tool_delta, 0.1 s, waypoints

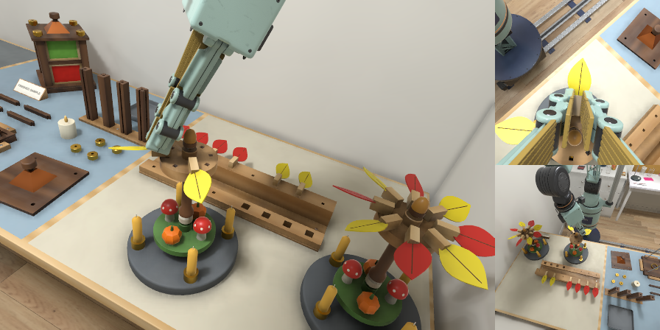R -87 254 407, -37 92 -9, -24 0 97, 11. Camera 512, 9 58 81, 99 -15 0

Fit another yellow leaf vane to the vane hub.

R499501502500499499510
